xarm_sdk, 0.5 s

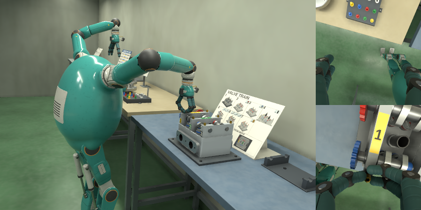R 289 -474 1034, 0 0 -100, 8 -100 0, 2, tips 0 -12 130, 12 6 129, -12 9 131. L 337 430 1256, 0 0 -100, 0 -100 0, 126, tips 0 75 145, 12 -74 147, -12 -74 147. Base. Camera -638 -1468 1400, 58 77 -24, 81 -59 7
right.set_servo_cartesian([288.9, -473.9, 1033.6, 179.8, 0.0, 4.3])
right.set_gripper_position(15)
right.move_thumb(0.0, -12.0, 129.6)
right.move_index(11.5, 5.8, 129.3)
right.move_middle(-11.5, 8.7, 130.8)
left.set_servo_cartesian([336.8, 429.5, 1255.5, 179.9, -0.2, 0.0])
left.set_gripper_position(850)
left.move_thumb(0.0, 75.1, 145.5)
left.move_index(11.5, -74.0, 146.5)
left.move_middle(-11.5, -74.0, 146.5)
base.move(0.0, 0.0, 0.0)

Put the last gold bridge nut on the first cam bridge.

right.set_servo_cartesian([286.1, -479.6, 1034.6, 179.9, -0.2, -50.2])
right.set_gripper_position(0)
right.move_thumb(0.0, -10.0, 128.9)
right.move_index(11.5, 5.7, 129.3)
right.move_middle(-11.5, 7.0, 129.4)
left.set_servo_cartesian([337.1, 429.5, 1255.4, 179.9, -0.2, 0.0])
